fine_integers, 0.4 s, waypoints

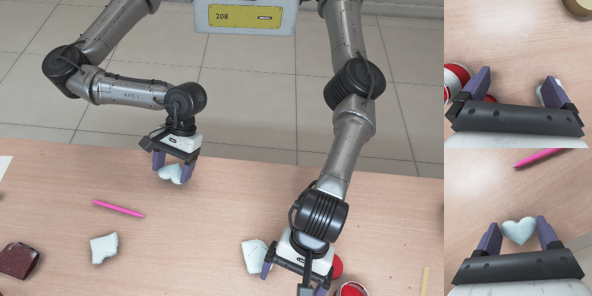R 550 -154 41, 46 -20 -87, -40 -92 0, 65. L 785 113 31, 36 -15 -92, -38 -93 1, 94. Base. Camera 1000 -11 726, -61 -3 -80, -6 100 0
54982,-15356,4083,28766,-5958,7705,6483,78512,11317,3062,29452,-5737,5978,9400,0,0,0

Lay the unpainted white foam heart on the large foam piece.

56484,-13413,9159,29670,-3150,7949,6400,78465,11314,2873,29521,-5767,5990,9400,8,15,4
